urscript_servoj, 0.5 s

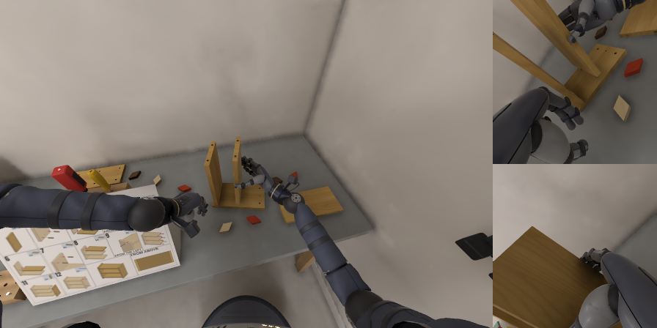R joints 11 11 -24 88 102 -28 5, 551 29 171, 4 100 6, 100 -4 0, 96, tips 15 -12 121, 21 118 116, 3 118 117, -13 118 114, -28 112 97. L joints 87 58 -121 135 24 -54 78, 401 161 120, 0 0 -100, -91 41 0, 21, tips 15 -29 124, 24 -64 125, 6 -65 125, -10 -40 66, -22 -39 59. Torso joints 779. Base. Head 0 47. Camera 130 0 670, 68 0 -73, 0 -100 0
servoj([0.1956, 0.1861, -0.4169, 1.5341, 1.7885, -0.4850, 0.0945]) # right
rq_move(0) # right
set_thumb([0.015, -0.012, 0.121]) # right
set_index([0.021, 0.118, 0.116]) # right
set_middle([0.003, 0.118, 0.117]) # right
set_ring([-0.013, 0.118, 0.114]) # right
set_little([-0.028, 0.112, 0.097]) # right
servoj([1.5205, 1.0157, -2.1192, 2.3613, 0.4210, -0.9450, 1.3659]) # left
rq_move(199) # left
set_thumb([0.015, -0.029, 0.124]) # left
set_index([0.024, -0.064, 0.125]) # left
set_middle([0.006, -0.065, 0.125]) # left
set_ring([-0.010, -0.040, 0.066]) # left
set_little([-0.022, -0.039, 0.059]) # left
set_torso([0.779])
set_base([0.000, 0.000, 0.0000])
set_head([-0.0003, 0.8211])

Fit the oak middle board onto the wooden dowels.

servoj([0.1923, 0.1683, -0.4030, 1.5141, 1.8058, -0.5008, 0.0505]) # right
set_thumb([0.017, 0.011, 0.125]) # right
set_index([0.021, 0.104, 0.122]) # right
set_middle([0.004, 0.114, 0.118]) # right
set_ring([-0.012, 0.116, 0.115]) # right
set_little([-0.029, 0.113, 0.095]) # right
servoj([1.5198, 1.0159, -2.1193, 2.3621, 0.4197, -0.9456, 1.3664]) # left
rq_move(200) # left
set_middle([0.006, -0.064, 0.125]) # left
set_little([-0.021, -0.039, 0.059]) # left
set_base([0.000, 0.000, -0.0001])
